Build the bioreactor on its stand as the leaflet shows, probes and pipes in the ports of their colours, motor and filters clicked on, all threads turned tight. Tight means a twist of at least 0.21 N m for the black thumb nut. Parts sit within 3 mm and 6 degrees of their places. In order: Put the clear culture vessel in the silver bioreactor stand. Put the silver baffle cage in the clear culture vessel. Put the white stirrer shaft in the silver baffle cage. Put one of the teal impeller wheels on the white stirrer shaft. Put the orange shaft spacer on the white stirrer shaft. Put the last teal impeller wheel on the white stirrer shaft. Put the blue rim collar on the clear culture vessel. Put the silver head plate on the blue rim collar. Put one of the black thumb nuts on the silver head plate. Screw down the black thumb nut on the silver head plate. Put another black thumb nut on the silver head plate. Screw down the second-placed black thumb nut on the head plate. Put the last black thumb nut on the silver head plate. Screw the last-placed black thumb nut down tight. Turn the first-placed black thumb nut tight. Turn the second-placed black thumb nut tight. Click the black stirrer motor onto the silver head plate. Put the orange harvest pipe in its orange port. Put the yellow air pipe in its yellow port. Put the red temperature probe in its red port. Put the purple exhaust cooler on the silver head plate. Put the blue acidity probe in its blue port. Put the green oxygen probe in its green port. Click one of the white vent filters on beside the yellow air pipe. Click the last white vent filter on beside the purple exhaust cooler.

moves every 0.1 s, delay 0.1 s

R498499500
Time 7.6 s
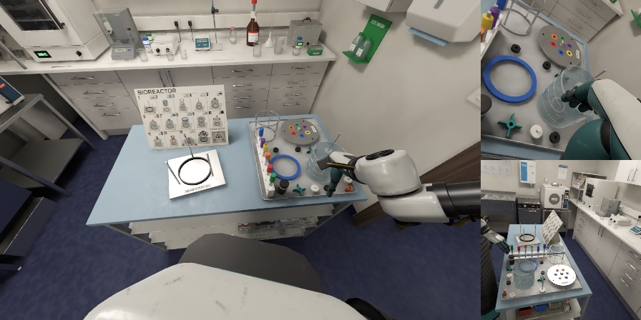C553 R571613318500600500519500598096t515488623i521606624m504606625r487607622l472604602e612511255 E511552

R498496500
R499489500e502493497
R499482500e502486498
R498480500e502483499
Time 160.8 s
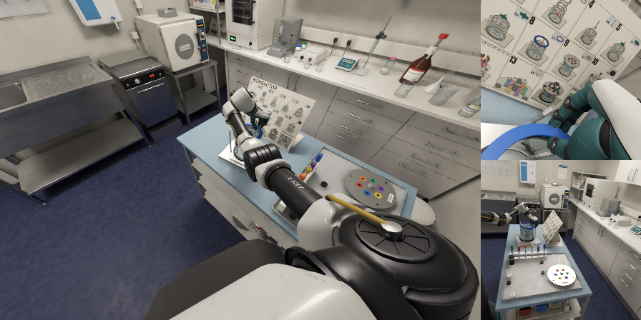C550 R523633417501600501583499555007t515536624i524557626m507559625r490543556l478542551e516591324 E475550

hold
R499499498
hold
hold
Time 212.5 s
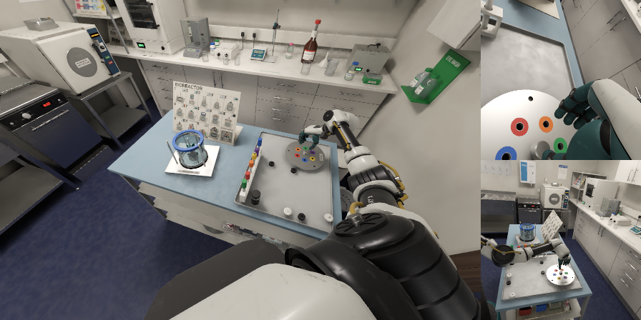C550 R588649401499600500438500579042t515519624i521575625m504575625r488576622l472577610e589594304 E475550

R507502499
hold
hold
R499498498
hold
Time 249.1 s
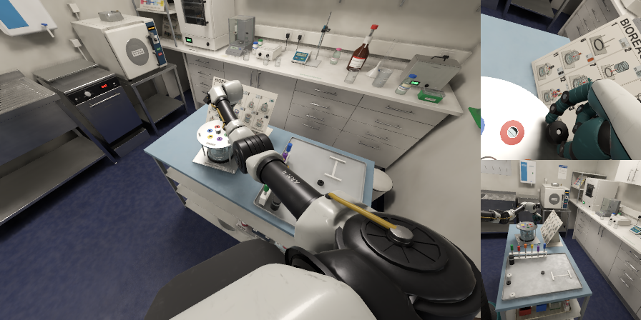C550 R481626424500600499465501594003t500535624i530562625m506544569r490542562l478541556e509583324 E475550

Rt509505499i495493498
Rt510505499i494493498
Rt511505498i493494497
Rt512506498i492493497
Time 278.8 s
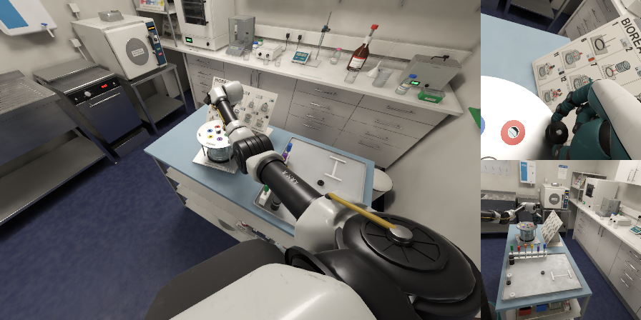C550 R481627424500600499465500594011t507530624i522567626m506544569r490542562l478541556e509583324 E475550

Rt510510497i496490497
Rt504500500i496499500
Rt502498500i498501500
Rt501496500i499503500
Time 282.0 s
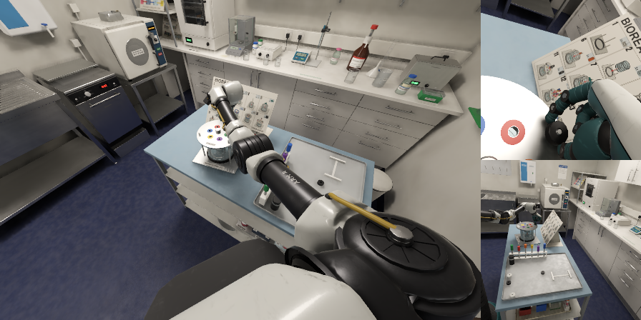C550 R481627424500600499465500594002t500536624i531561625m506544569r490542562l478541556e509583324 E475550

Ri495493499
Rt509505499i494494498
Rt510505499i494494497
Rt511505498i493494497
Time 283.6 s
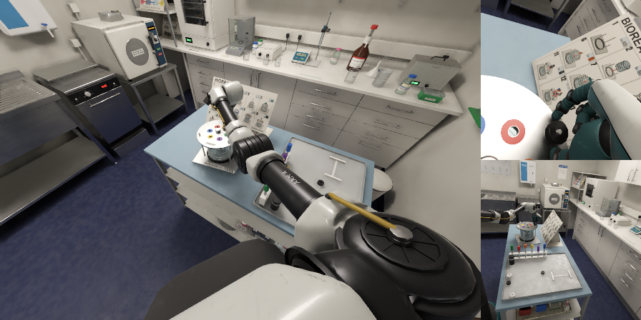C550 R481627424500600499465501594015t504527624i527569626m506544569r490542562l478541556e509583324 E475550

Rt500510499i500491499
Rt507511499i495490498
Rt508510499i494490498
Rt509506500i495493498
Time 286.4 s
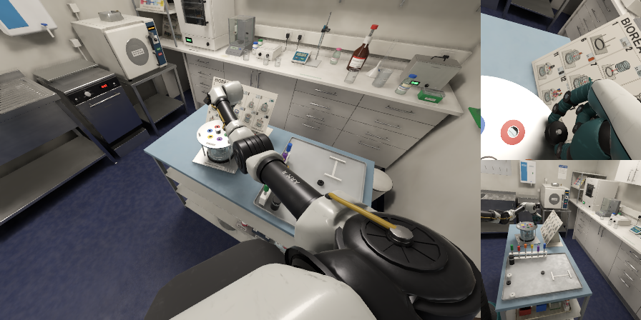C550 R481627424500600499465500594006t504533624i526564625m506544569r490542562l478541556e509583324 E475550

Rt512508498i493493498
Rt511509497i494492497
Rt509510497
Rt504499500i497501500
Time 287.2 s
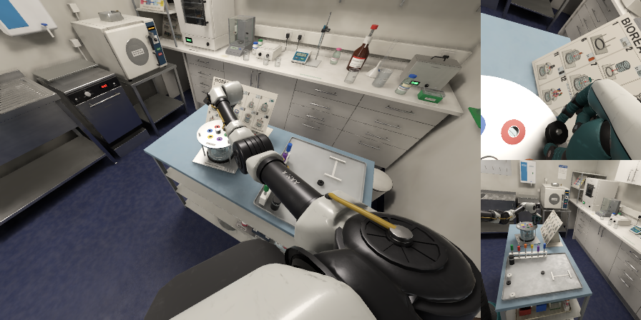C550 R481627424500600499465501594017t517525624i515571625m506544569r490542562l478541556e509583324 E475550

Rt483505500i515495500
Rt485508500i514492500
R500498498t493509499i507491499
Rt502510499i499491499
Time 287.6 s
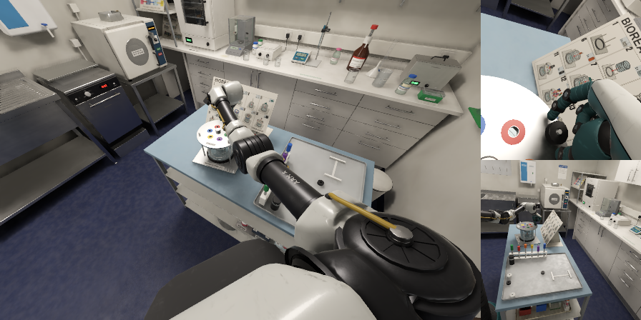C550 R481627424500600499465501594010t498530625i532565626m506544569r490542562l478541556e509583324 E475550

Rt508511499i494490498
Rt509507500i494492498
Ri495493498
Rt509505499i495494498
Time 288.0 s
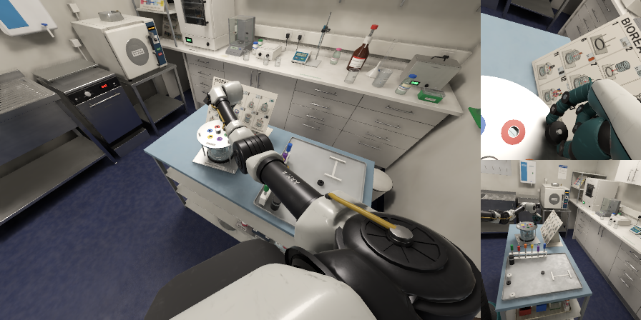C550 R481627424500600499465500594002t501536624i529561625m506544569r490542562l478541556e509583324 E475550

Rt510505499i494494498
Rt511505498i493494497
Rt512506498i493494497
Rt512507497i493493497
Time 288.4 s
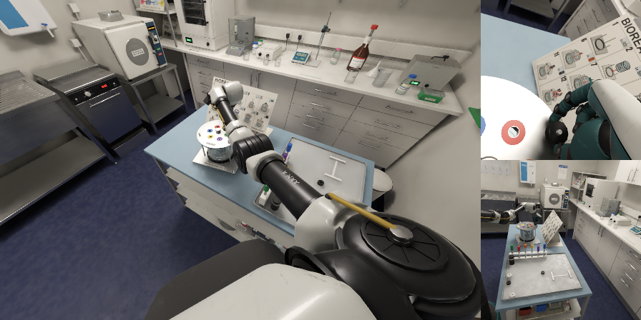C550 R481627424500600499465500594008t505532624i524565626m506544569r490542562l478541556e509583324 E475550

Rt512508497i494491497
Rt510510497i495490497
Rt505500500i496500500
Rt503498500i498502500
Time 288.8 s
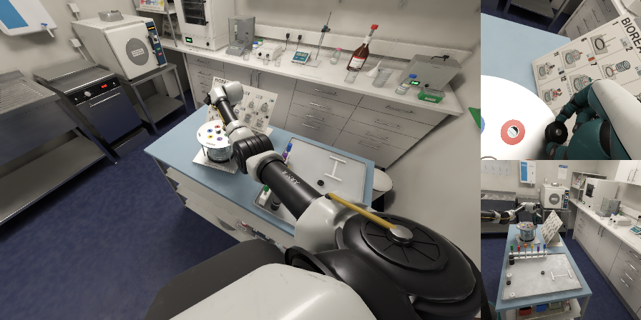C550 R481627424500600499465500594012t515529624i516568625m506544569r490542562l478541556e509583324 E475550

Rt502496500i499504500
Rt499497500i501503500
Rt492499500i508500500
Rt485503500i514496500
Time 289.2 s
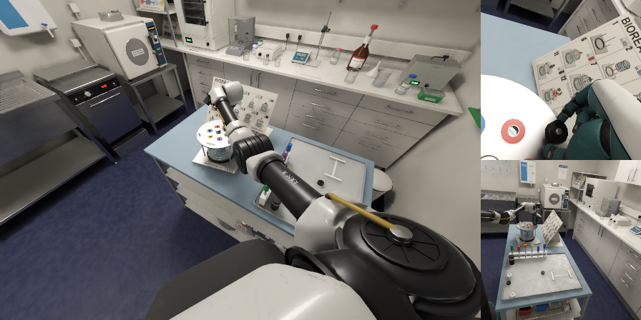C550 R481627424500600499465501594018t516525624i516572625m506544569r490542562l478541556e509583324 E475550

Rt483507500i515492500
Rt489509499i509492499
Rt499510499i502492499
Rt506510499i496491498
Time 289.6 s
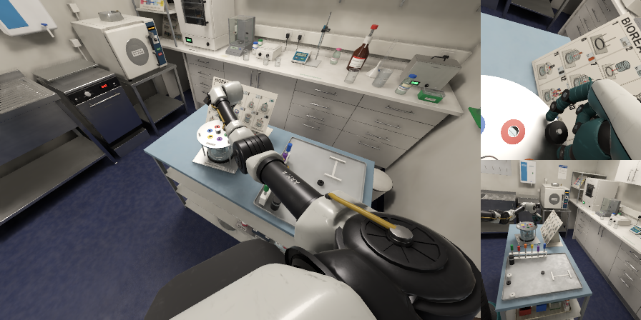C550 R481627424500600499465501594007t498532624i532564625m506544569r490542562l478541556e509583324 E475550

Rt508510499i494490498
Rt509506500i495492498
Ri495493498
Rt510505499i494493497
Rt511505498i493494497
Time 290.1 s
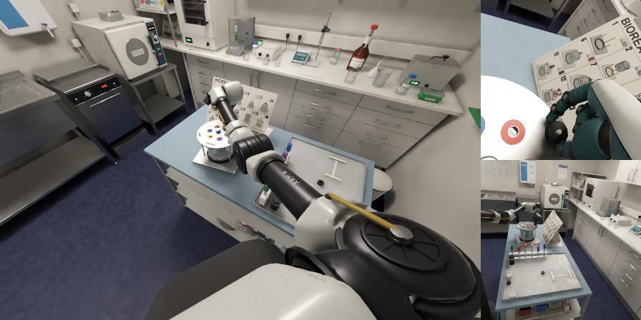C550 R481627424500600499465500594003t501535624i529562625m506544569r490542562l478541556e509583324 E475550

Rt512505498i492493497
Rt513507497i493492497
Rt512508497i493491497
Rt511510497i494490497
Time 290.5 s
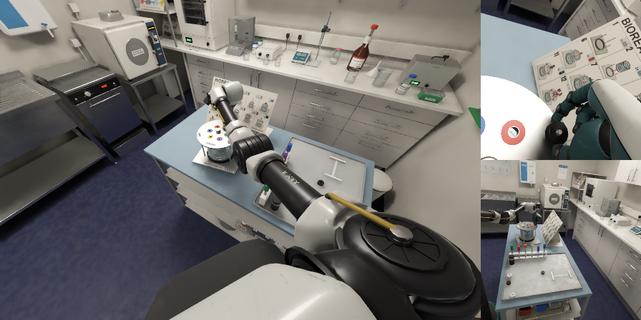C550 R481627424500600499465500594011t507530624i522567626m506544569r490542562l478541556e509583324 E475550

Rt509511497
Rt504499500i498500500
Rt501496500i499503500
Rt500496500i500503500
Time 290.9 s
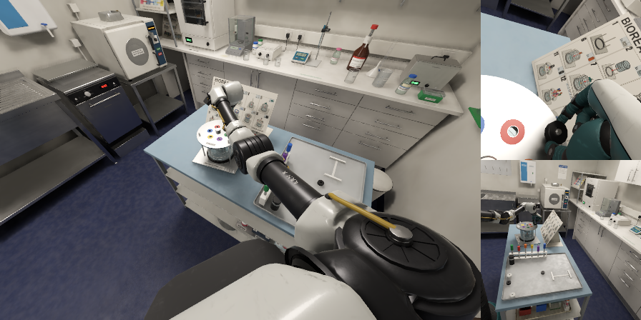C550 R481627424500600500465500594013t516528624i515568625m506544569r490542562l478541556e509583324 E475550

Rt495498500i505502500
Rt488502500i512498500
Rt483506500i516494500
Rt485508500i513492500
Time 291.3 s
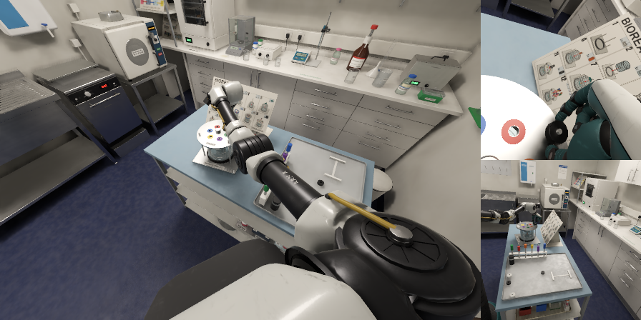C550 R481627424500600499465501594017t511525624i520571625m506544569r490542562l478541556e509583324 E475550

Rt494509499i505492499
Rt504510499i498491498
Rt509511499i494490498
Rt509506500
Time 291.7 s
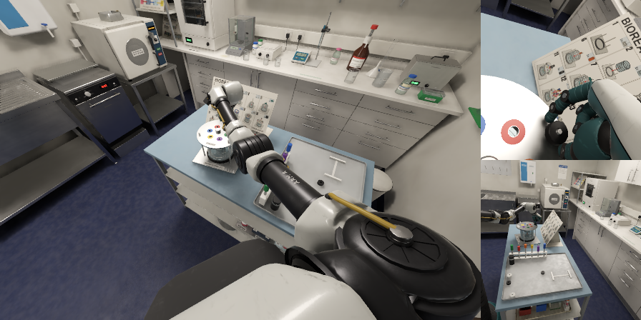C550 R481627424500600499465501594002t499536624i531561625m506544569r490542562l478541556e509583324 E475550

hold
R500499498t508505500i495494498
Rt508505499
Rt509505499
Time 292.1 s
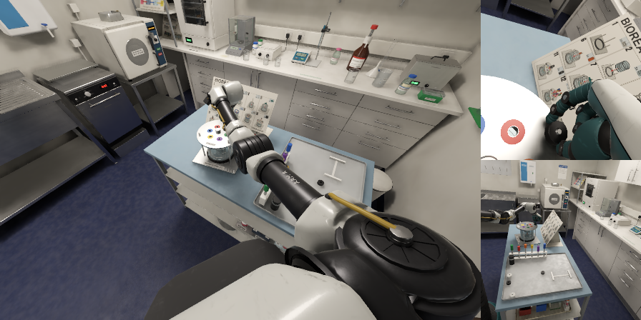C550 R481627424500600500465500594002t501535624i529561625m506544569r490542562l478541556e509583324 E475550

Ri495494497
hold
Rt508506498i495493497
Rt508507498
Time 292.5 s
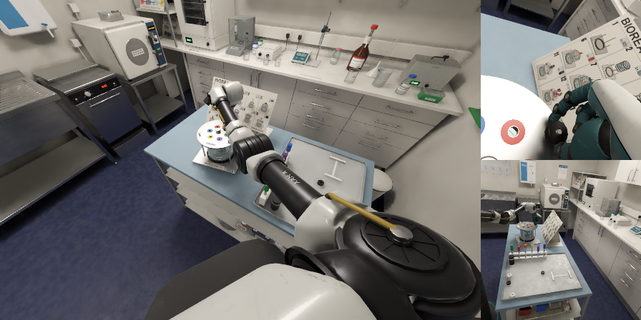C550 R481627424500600499465500594006t504533624i526564625m506544569r490542562l478541556e509583324 E475550

Rt501499500i499500500
Rt499497500i502502500
Rt498496500i503504500
Rt497498500i503502500
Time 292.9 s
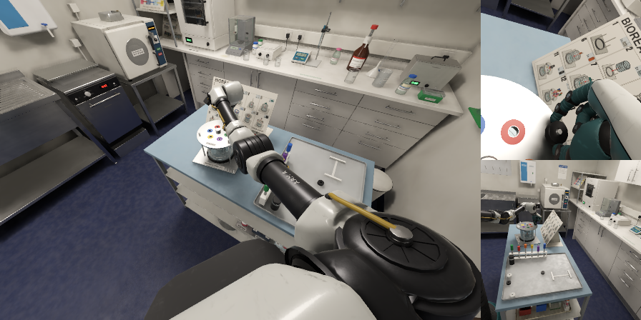C550 R481627424500600499465500594010t505531624i525566625m506544569r490542562l478541556e509583324 E475550

Rt496500500i504499500
Rt494503500i505496500
Rt494505500i505495500
Rt498506500i502495500
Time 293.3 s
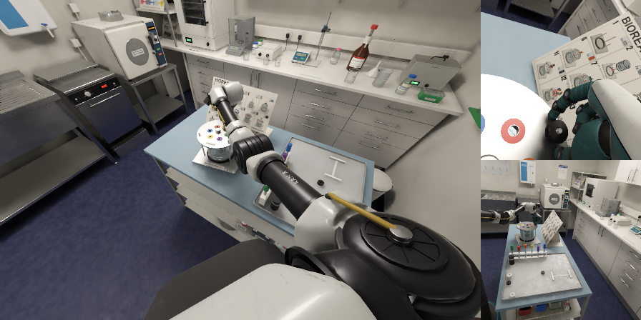C550 R481627424500600499465501594011t500529624i530566625m506544569r490542562l478541556e509583324 E475550

Rt503507500i497494499
Rt508509499i494491498
Rt508509499i493490497
Rt509506500i495492498
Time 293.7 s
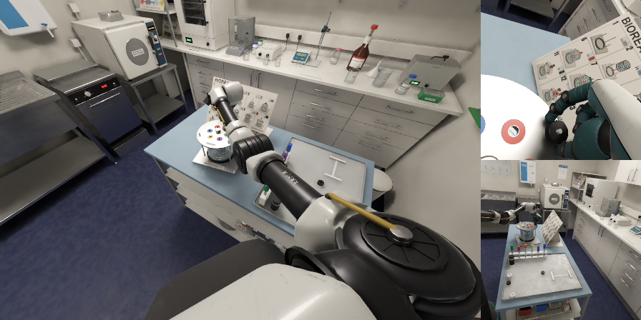C550 R481627424500600499465501594002t499536624i531562625m506544569r490542562l478541556e509583324 E475550

hold
Ri496492498
hold
hold
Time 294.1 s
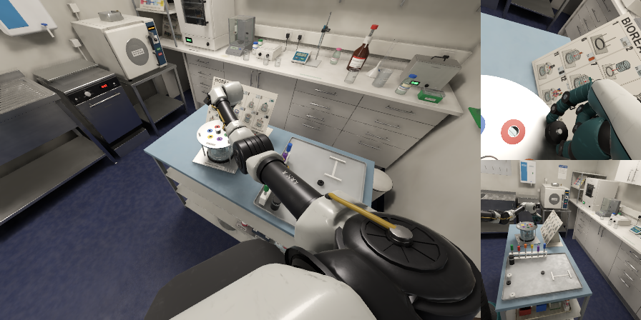C550 R481627424500600499465500594004t501535624i529562626m506544569r490542562l478541556e509583324 E475550

hold
hold
Rt508506499i496492497
hold
Rt504506499i497493498
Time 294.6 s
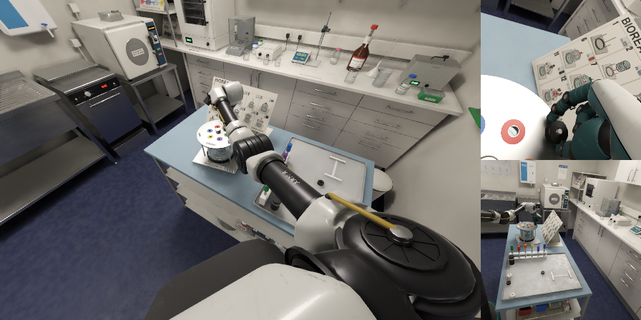C550 R481627424500600499465500594004t501534624i529563626m506544569r490542562l478541556e509583324 E475550

Rt499502500i501498499
Rt496498500i504501500
Rt499497500i502503500
Rt504494500i496505500
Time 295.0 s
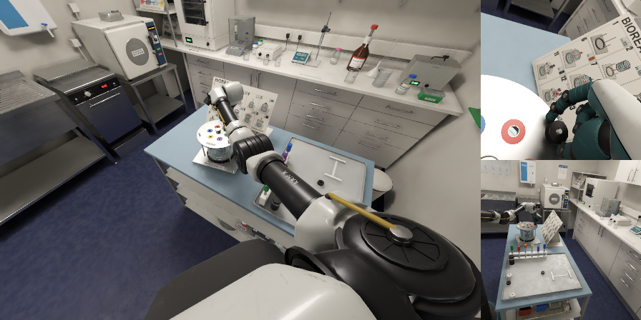C550 R481627424500600499465500594006t499533624i532564625m506544569r490542562l478541556e509583324 E475550

Rt511492500i489507500
Rt514493500i486506500
Rt499501500i501499500
Rt501499500i499499500m500499503r500499501l500500501
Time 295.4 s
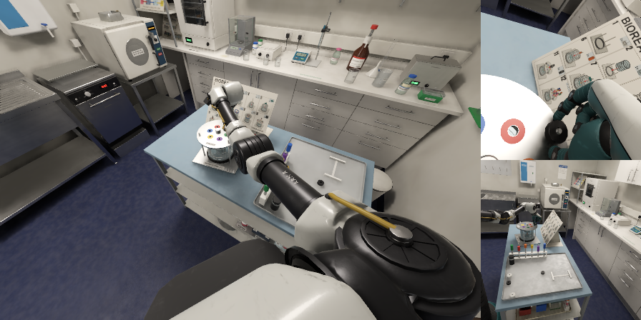C550 R481627424500600499465501594017t511526624i520571626m506544569r490542562l478541556e509583324 E475550

Rt505497500i495500500m500499505r500498504l501498503
hold
Rt505494500i496504500r500500502l501499502
Ri498504500r500500501l500500501
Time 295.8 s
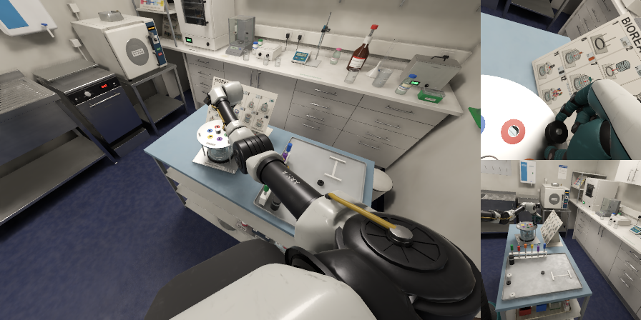C550 R481627424500600499465500594019t514523625i516571626m506543574r490540565l479539559e509583324 E475550

Ri499503500
Ri499501500
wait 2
R499486498t500497500i500502500
R501475497500501500500
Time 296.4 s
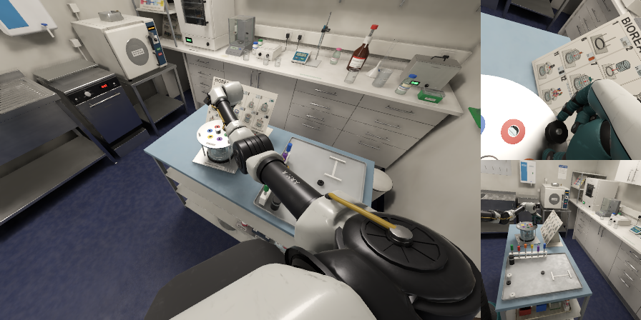C550 R481627424500600499465500594024t515520625i515574626m506543574r490540566l479539559e509583324 E475550

R511471491501506500500
R524476483500512500500
R537483475500518500500
R548489470500524500500
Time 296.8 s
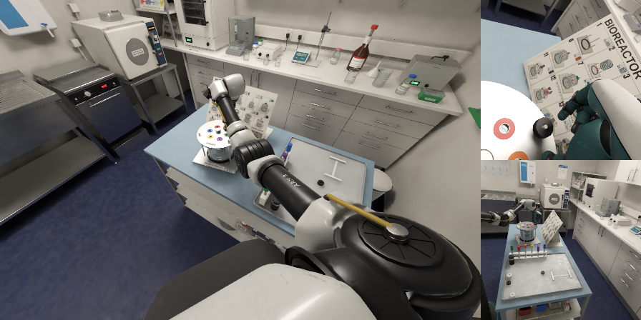C550 R485618421500600500473500596028t515517625i515576626m506543574r490540566l479539559e511589322 E475550

R555497465499527500500
R557499464499528500500
R557501464499529500500
R556503464499528499500
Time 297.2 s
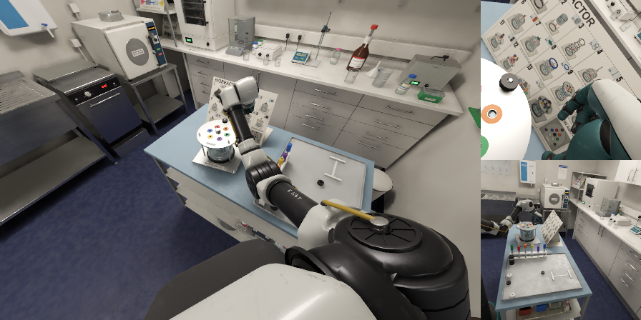C550 R506616409499600501507500600028t515517625i515576626m506543574r490540566l479539559e520605315 E475550

R557506464499528499500
R556508465499527499500
R555511466499527500500
R555514466499527500500
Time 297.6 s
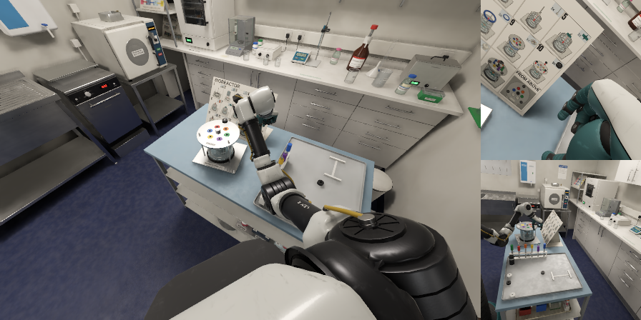C550 R528618395499600501544500590028t515517625i515576626m506543574r490540566l479539559e533615308 E475550

R554517467499526499500
R555520466499525499500
R553522467500524499500
R553525468500523499500
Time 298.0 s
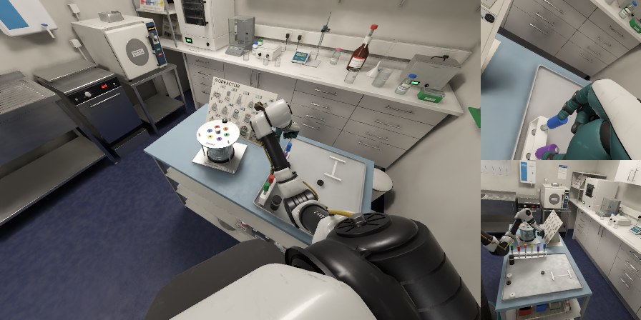C550 R550626382499600501573500568028t515517625i515576626m506543574r490540566l479539559e551620299 E475550

R551527469499522500500
R549529469499522500500
R547530471500521500500
R544530473500519499500
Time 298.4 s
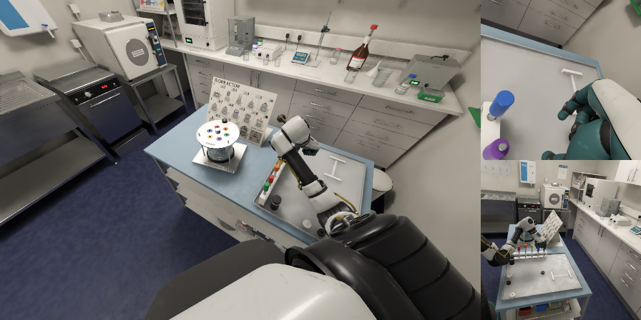C550 R571637370499600500591501542028t515517625i515576626m506543574r490540566l479539559e575618288 E475550

R540527476499517499500
R535524478499516500500
R530520481500514500500
R525517484500511500500
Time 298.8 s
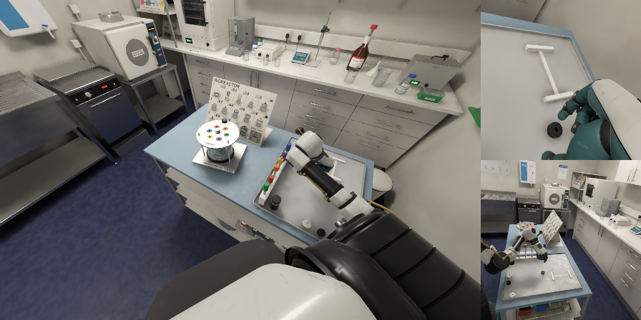C550 R587649360500600500598500518028t515517625i515576626m506543574r490540566l479539559e593610280 E475550

R519513488500509500500
R514510491500507500500
R509506495
R504502497
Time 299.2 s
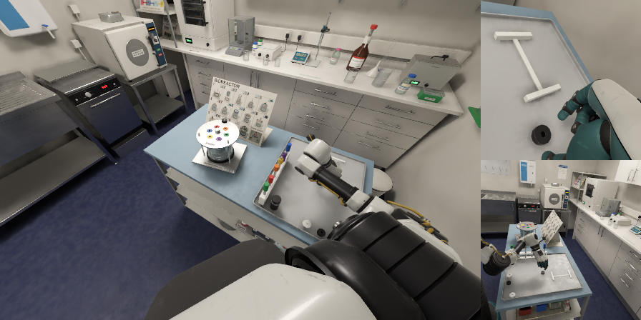C550 R596656355499600501600501505028t515517625i515576626m506543574r490540566l479539559e600603277 E475550

hold
hold
hold
hold
R498499500
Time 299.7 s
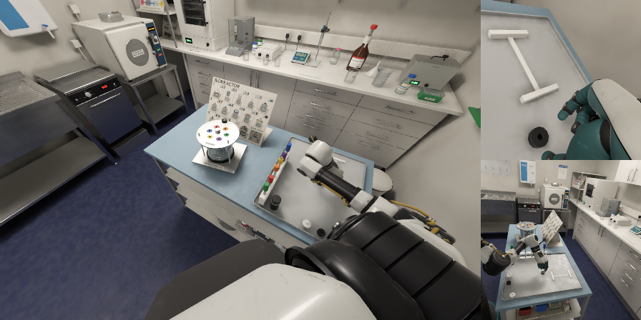C550 R598656354500600501600500504028t515517625i515576626m506543574r490540566l479539559e601602277 E475550

R497499501
hold
R498499501500501500500
hold
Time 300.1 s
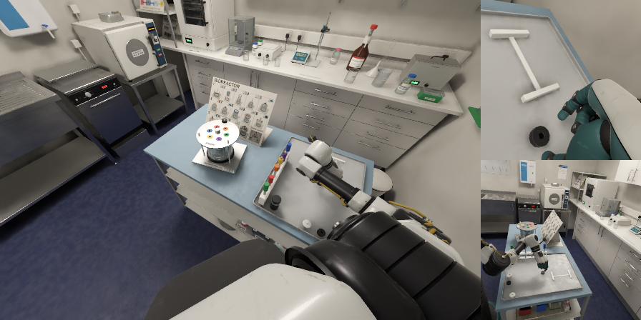C550 R597657354500600500600500504028t515517625i515576626m506543574r490540566l479539559e600603277 E475550

hold
R499498500
R499500500500498500500
R500504501500496499500
R500509502500494499500
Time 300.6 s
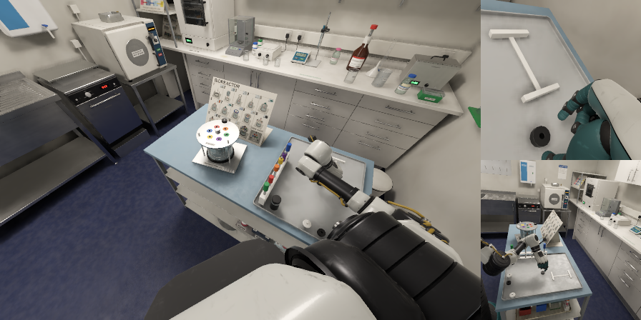C550 R597657354499600500600501504028t515517625i515576626m506543574r490540566l479539559e600603277 E475550

R500512502499493499500
R499513502500494500500
R499513501500496500500
R499511500
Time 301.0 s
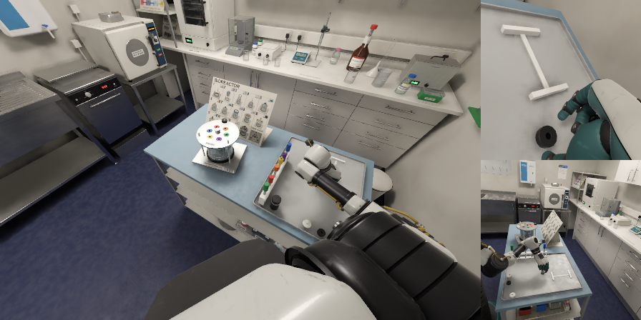C550 R597662355500600500599500513028t515517625i515576626m506543574r490540566l479539559e597607275 E475550

R499509500
R499507500
R499505500
R499503500
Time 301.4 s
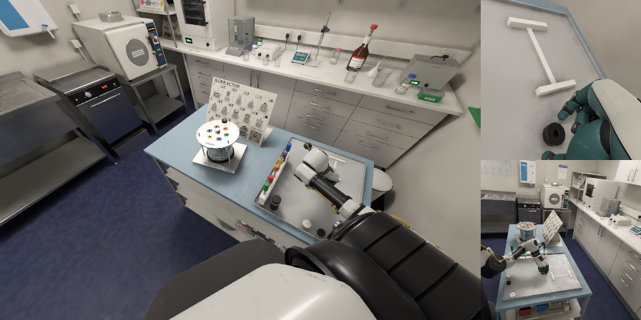C550 R598666355500600500599500514028t515517625i515576626m506543574r490540566l479539559e595610274 E475550

R499500500
hold
Rt500506500i500494500
hold
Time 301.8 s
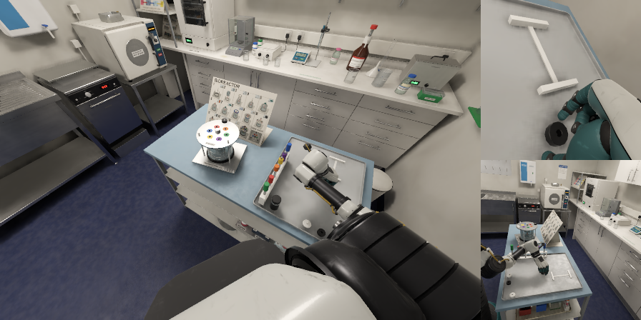C550 R598667355500600500599500514028t515517625i515576626m506543574r490540566l479539559e594611273 E475550

Rt500506500i500493500
Rt500505500i500493500
Rt500504500i500493500
Rt500505500i500493500
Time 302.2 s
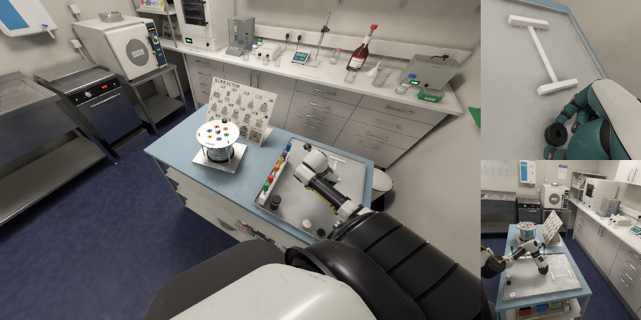C550 R598667355500600500599500514016t515525625i515567626m506543574r490540566l479539559e594611273 E475550

Rt500501499i500497499
Rt500505499i501493498m500500499r500500499l500500499
R499499500t501510498i502490497m500500497r500500497l501500498
Rt501513497i502488497l501500497
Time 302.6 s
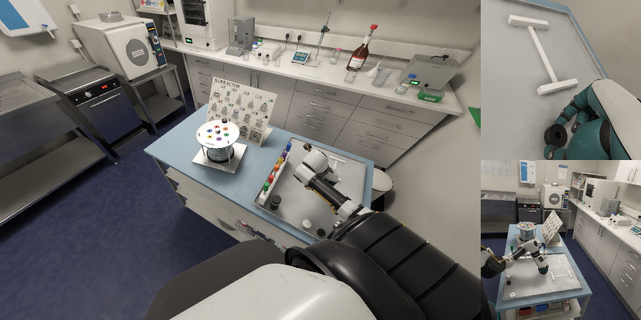C550 R598667355500600500599500514014t515525624i515564626m506543574r490540565l479539559e594611273 E475550

Rm500500497r500500497
Rt501513497i501488497m500500497r500500497l501500497
Rm500500497r500500497
Ri501487496m500500497r500500497l500501498
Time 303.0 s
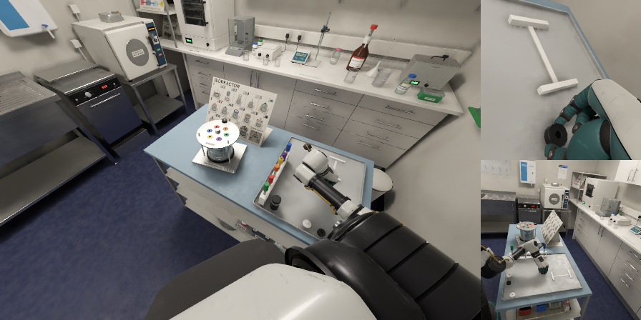C550 R598667355500600500599500514013t515526624i515564626m507544569r490540561l479539555e594611273 E475550

Rm500500497r500500497l500500498
hold
R499492500m500500497r500501498l500501498
R499480500
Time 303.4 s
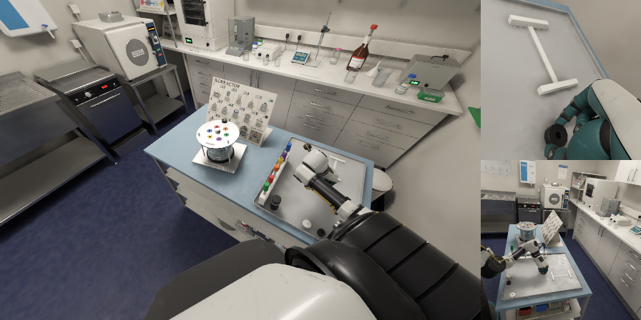C550 R598667355500600500599500514013t515526624i515564626m507544566r491540558l479539553e594611273 E475550

R493468503500495500500
R481461507500487500500m500501498r499501499l500501499
R468459512500477500500
R457461517500469500500
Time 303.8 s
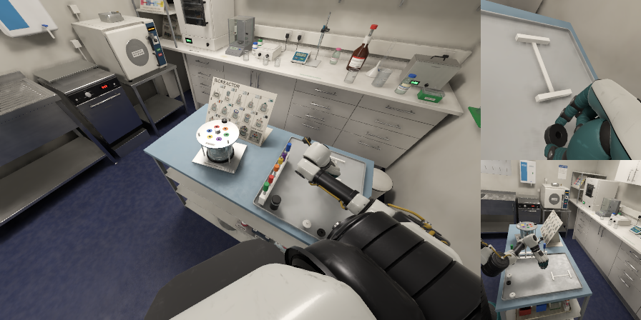C550 R593655357500600500597500525013t515526624i515564626m507544563r490541557l479541552e600604275 E475550

R451465519499464500500r500501499l500501499
R449468521500463500500
R449468521500462500500
R450468520500463500500
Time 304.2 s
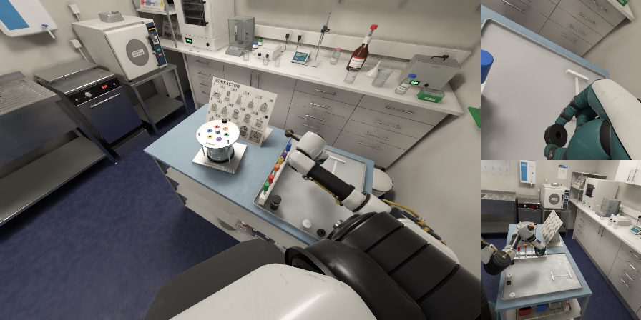C550 R574641365501600500573500568013t515526624i515564626m507545563r490542556l478542551e598605278 E475550

R450468520500463500500
R449468520500463501500
R447469520500463500500
R444470520500462500500
